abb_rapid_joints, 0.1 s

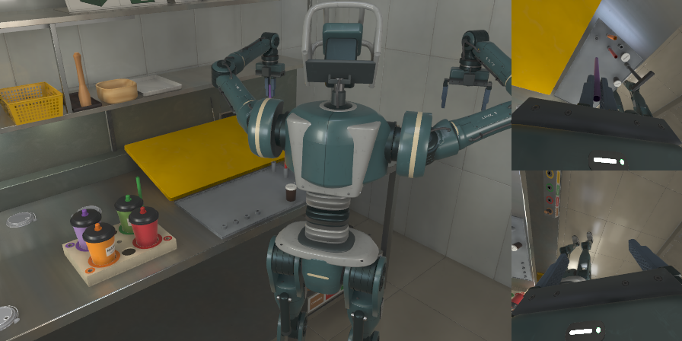R joints 130 62 -100 98 -67 113 -141, 401 -338 434, 0 0 -100, 0 -100 0, 110. L joints 119 48 -106 67 106 -103 11, 529 377 382, 0 0 -100, -12 -99 1, 11. Torso joints 491. Base. Camera -1192 -239 902, 84 34 -43, 36 -93 -2
T_ROB_R: MoveAbsJ [130.3,62.2,-99.8,97.7,-67.1,112.9,-141.5], vmax, fine, tool0;
T_ROB_R: g_MoveTo 110.0;
T_ROB_L: MoveAbsJ [119.0,48.3,-106.2,66.9,105.5,-102.8,10.6], vmax, fine, tool0;
T_ROB_L: g_MoveTo 11.3;
Set_torso [491.3];
Set_base [0.0,0.0,0.0];

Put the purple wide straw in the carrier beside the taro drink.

T_ROB_R: MoveAbsJ [130.4,62.2,-99.8,97.7,-67.1,113.0,-141.5], vmax, fine, tool0;
T_ROB_L: MoveAbsJ [118.7,53.1,-108.8,67.0,104.1,-100.7,2.8], vmax, fine, tool0;
T_ROB_L: g_MoveTo 8.8;
